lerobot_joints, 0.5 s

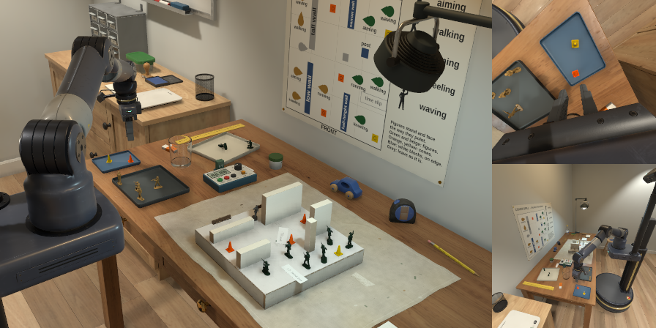R joints -52 79 30 -1 71 -109, 468 518 107, 0 -2 -100, 32 95 -1, 25. Torso joints 566. Base. Camera -243 -1059 861, 54 71 -45, 80 -60 2
{"j1.pos": -52.0, "j2.pos": 79.1, "j3.pos": 29.9, "j4.pos": -0.7, "j5.pos": 71.5, "j6.pos": -109.0, "grip.pos": 22, "t1.pos": 565.8, "forward.pos": 0.0, "left.pos": 0.0, "turn_left.pos": 0.0}

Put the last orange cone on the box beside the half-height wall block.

{"j1.pos": -52.5, "j2.pos": 82.8, "j3.pos": 26.7, "j4.pos": -0.4, "j5.pos": 70.6, "j6.pos": -110.5, "grip.pos": 22, "t1.pos": 565.9, "forward.pos": -0.1, "left.pos": 0.0, "turn_left.pos": 0.0}
